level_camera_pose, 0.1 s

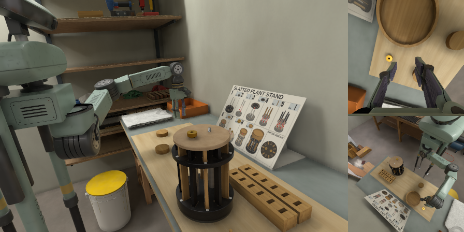R 4 331 1044, 0 100 0, -73 0 -69, 44. Base. Camera 1272, -3 31 95, 100 9 0
R501583511500600500427500431044 B500500500

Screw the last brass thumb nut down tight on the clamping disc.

R506589518500600500427500431044
